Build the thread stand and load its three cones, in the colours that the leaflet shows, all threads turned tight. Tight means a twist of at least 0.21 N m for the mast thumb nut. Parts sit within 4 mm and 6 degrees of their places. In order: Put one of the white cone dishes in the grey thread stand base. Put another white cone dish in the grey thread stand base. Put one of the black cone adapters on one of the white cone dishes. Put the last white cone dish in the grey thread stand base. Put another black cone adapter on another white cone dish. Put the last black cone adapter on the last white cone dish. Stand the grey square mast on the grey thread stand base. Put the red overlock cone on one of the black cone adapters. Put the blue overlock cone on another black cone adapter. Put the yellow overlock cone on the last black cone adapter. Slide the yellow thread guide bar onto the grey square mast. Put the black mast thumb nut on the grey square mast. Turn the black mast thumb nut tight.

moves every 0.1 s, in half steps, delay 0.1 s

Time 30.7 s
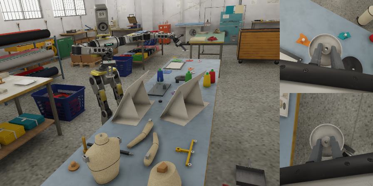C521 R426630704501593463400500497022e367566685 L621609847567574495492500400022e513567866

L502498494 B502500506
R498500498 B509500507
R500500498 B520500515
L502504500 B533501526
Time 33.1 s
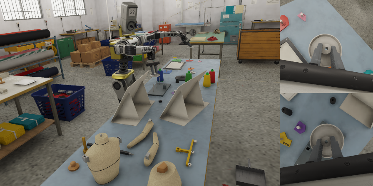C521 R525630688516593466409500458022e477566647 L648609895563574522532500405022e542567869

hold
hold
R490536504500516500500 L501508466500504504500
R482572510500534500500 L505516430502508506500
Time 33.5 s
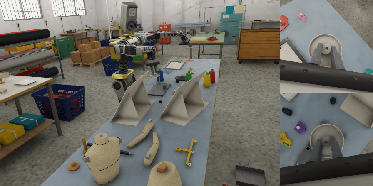C521 R524632688514593465407500462022e478568647 L648610893563575520530500405022e542567869

R480584512500538500500 L510522396502512510500
R482572510500532500500 L510528376502514512500
R488542506500518500500 L504532366504516512500
R494514502 L498532366504516512500
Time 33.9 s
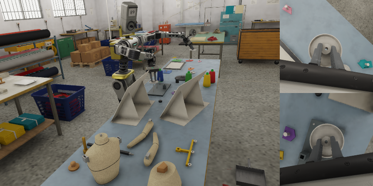C521 R520647690506593463401500484022e484576650 L650616867559579516521505402022e546566865

L488532366504516512500
L482532366506516510500e523490466
L476532368506516508500e523488464
L468530372508514508500
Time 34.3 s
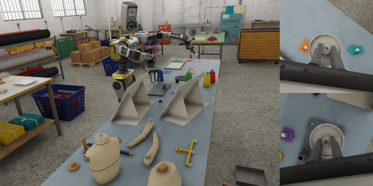C521 R520647690506593463401500484022e484576650 L646623838555583513508510401022e551564858

L460532375508514506500
L454532375508516506500
L446530379508516504500
L438530383508516502500
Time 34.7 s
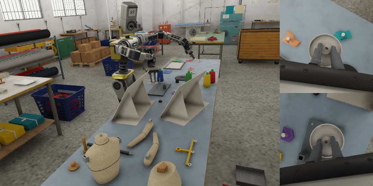C521 R520647690506593463401500484022e484576650 L636629811553584513497517402022e555563849

L430528387506518500500
L426526389506518500500e515494456
L420524393504518498500e513492456
L414524397502518496500
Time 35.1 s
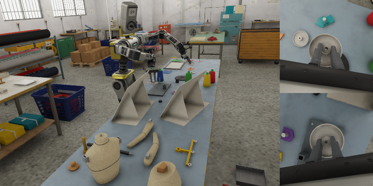C521 R520647690506593463401500484022e484576650 L620635787555583509484522404022e558562840

L406522403500518496500
L401518408500520496500
L395516414498520494500
L389514420494520494500
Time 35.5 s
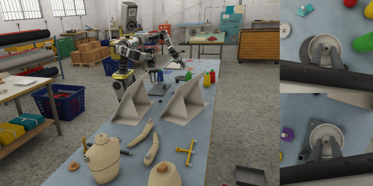C521 R520647690506593463401500484022e484576650 L599640767559580501471523407022e560563831

L383510428490522494500
L379506436488522496500
L375504442486522498500
L373498448484522498500
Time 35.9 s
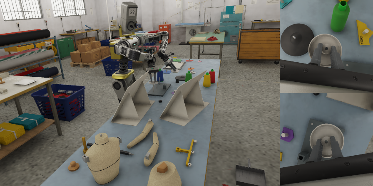C521 R520647690506593463401500484022e484576650 L572641752561578484457516411022e561566822

L369494458480522500500e501516458
Re502494500 L373492468480522504500e499518460
L396492478484518504500e499516464
L426494485488512504500
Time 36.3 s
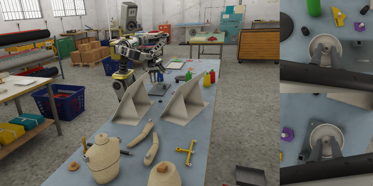C521 R520647690506593463401500484022e484576650 L546639745556575465444503418022e561570812

L462498493492506502500
L488500498
hold
hold
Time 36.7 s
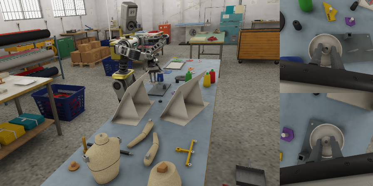C521 R520647690506593463401500484022e484576650 L541639744554574460441500419022e561571810

R500508502
R500516506
R498522504
R498526502
R500542500
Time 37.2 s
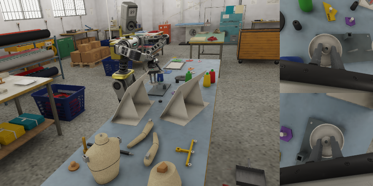C521 R520651691506593463401500484022e485578650 L541639744554574461441500419022e561571810

R500562500
R500570502
R500566502e510532512
R500546502e508518508
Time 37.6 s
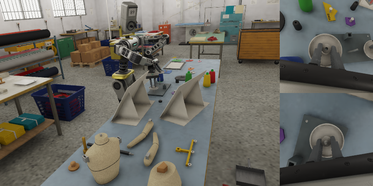C521 R520664691506592462401500484021e487586652 L541639744554574461441500419022e561571810

R500526502
R500512502
hold
hold
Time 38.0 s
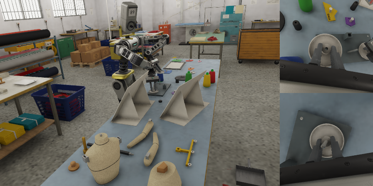C521 R520669691506593463401500484021e487587653 L541639744554574461441500419022e561571810

R500500500
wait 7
R500500500500500500520
R500496502 L500494500
R498472512 L500468500
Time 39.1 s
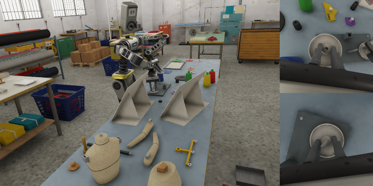C521 R520669691506593463401500484041e487587653 L541639744554574461441500419022e561571810

R496442522 L500436500
R496412526 L500404502
R502396522500496500500e508448498 L500382502
R536412497500480500500e500442494 L500374500
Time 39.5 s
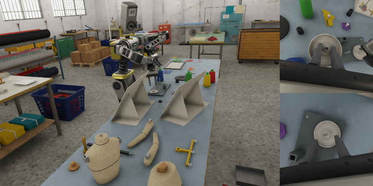C521 R520651696507593463402500483041e489579653 L541619744554574460441500419022e560558815

R576442471500462500500 L500380500
R603472454500450502500 L500404500
R617490448500442500519 L500432500
R621498448500440500500e500490500 L502464500
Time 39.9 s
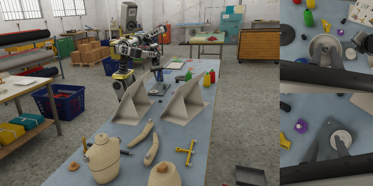C521 R540643688518593468413500450056e486573651 L541598744554574461441500419022e557546821

R621502448500440500500e506490504
R619512450500438498500e516502510
R615526450500440498500e522514514
R607542454500444498500e532526521
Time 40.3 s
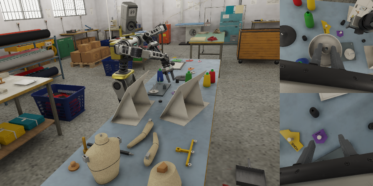C521 R566646677530593479444500417060e490573653 L541596744554574461441500419022e556545821

R595556460500450498500e536538527 L500500500
R572556471500462498500e532536527
R548546481500474498500e524534524
R522528490e510520512
